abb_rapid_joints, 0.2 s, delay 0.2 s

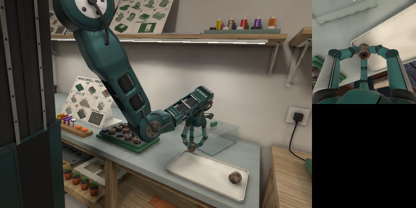R joints -42 25 89 31 -87 133, 393 359 72, 0 0 -100, 8 -100 0, 29, tips 0 -23 152, 20 11 152, -20 12 152. Torso joints 727. Base. Camera 289 -395 421, -9 97 -24, 99 12 7
MoveAbsJ [-42.2,25.1,89.2,30.7,-87.5,133.4], vmax, fine, tool0;
g_MoveTo 29.5;
Set_thumb [0.0,-22.8,152.4];
Set_index [19.7,11.4,152.1];
Set_middle [-20.4,11.8,151.9];
Set_torso [727.0];
Set_base [0.0,0.0,0.0];

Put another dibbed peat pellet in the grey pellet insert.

MoveAbsJ [-53.0,25.6,93.7,34.0,-95.6,130.7], vmax, fine, tool0;
g_MoveTo 14.3;
Set_thumb [0.0,-14.6,149.3];
Set_index [9.7,5.4,148.1];
Set_middle [-11.4,6.8,148.9];
